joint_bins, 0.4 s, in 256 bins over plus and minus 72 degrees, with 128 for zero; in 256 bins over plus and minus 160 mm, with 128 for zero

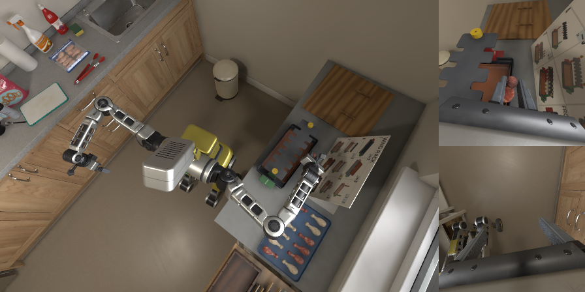R joints 23 114 -16 109 114 -90 11, 308 -458 178, 0 0 -100, 0 -100 0, 110. L joints 119 65 67 106 72 34 -9, -296 562 150, -75 2 -66, 25 93 -25, 24. Torso joints 288. Base. Camera 174 359 1281, -24 -23 -94, -48 87 -9

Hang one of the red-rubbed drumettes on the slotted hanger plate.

128 128 128 128 128 128 128 255 140 150 108 126 187 128 94 1 128 128 128 128
